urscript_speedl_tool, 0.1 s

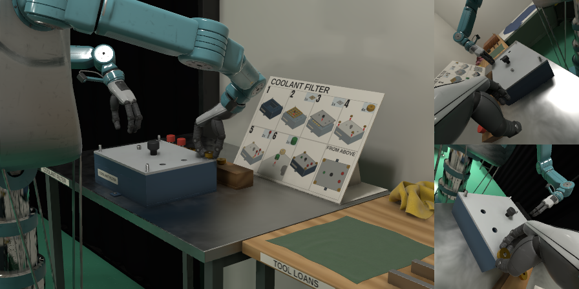R -19 404 1544, 0 100 0, -85 0 53, 21, tips 15 29 124, 24 64 125, 6 66 125. L -275 388 1787, 0 100 0, -74 0 68, 50, tips 15 -14 124, 22 -79 125, 4 -79 125. Base. Camera 511, 0 24 97, 100 0 0

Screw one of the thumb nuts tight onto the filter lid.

speedl(in_tool([0.000, 0.000, 0.000, 0.01, 0.00, 0.67]), a=5) # right
rq_move(239) # right
set_thumb([0.000, 0.009, -0.005]) # right
set_index([0.000, 0.000, 0.000]) # right
set_middle([0.000, -0.010, 0.000]) # right
speedl(in_tool([0.000, 0.000, 0.000, 0.00, 0.00, 0.00]), a=5) # left
rq_move(122) # left
set_thumb([0.000, 0.000, 0.000]) # left
set_index([0.000, 0.000, 0.000]) # left
set_middle([0.000, 0.000, 0.000]) # left
set_base([0.000, 0.000, 0.00])
